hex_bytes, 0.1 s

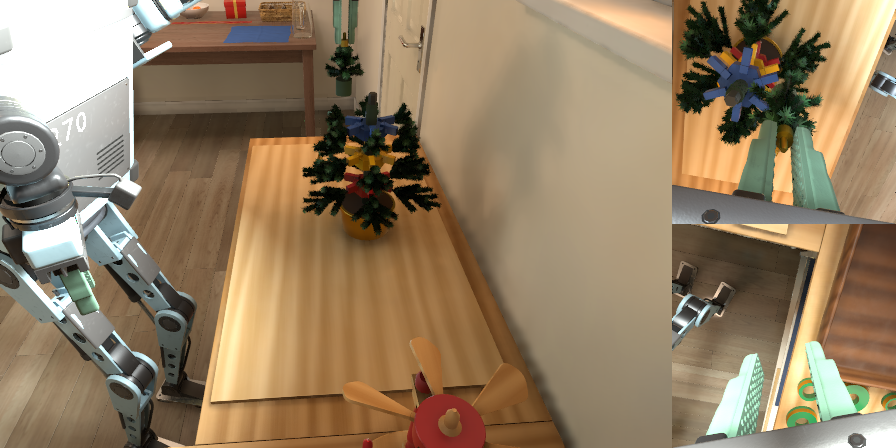R -310 404 388, 0 100 1, 49 0 -87, 34. L 16 224 863, 0 100 1, -100 0 -7, 13. Base. Camera 700, 0 61 79, 100 0 0

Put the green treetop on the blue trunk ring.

800800800800800800B157F77EC806800800800FFF800800800
